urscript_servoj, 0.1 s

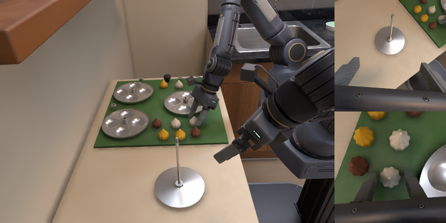R joints -12 39 14 122 -92 25 80, 440 -32 40, 40 18 -90, 41 -91 0, 50. L joints 20 -8 -12 102 17 66 -82, 382 370 283, 44 -37 -82, -64 -77 0, 110. Torso joints 534. Base. Camera 496 783 659, 5 -81 -58, -100 -2 -6
servoj([-0.2057, 0.6871, 0.2485, 2.1266, -1.5985, 0.4369, 1.4020]) # right
rq_move(139) # right
servoj([0.3558, -0.1314, -0.2133, 1.7735, 0.2937, 1.1525, -1.4253]) # left
rq_move(0) # left
set_torso([0.534])
set_base([0.000, 0.000, 0.0000])

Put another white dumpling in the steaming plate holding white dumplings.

servoj([-0.2072, 0.7047, 0.2392, 2.1286, -1.6527, 0.4335, 1.4537]) # right
rq_move(158) # right
servoj([0.3559, -0.1313, -0.2136, 1.7725, 0.2942, 1.1537, -1.4254]) # left
set_base([0.000, 0.000, 0.0002])
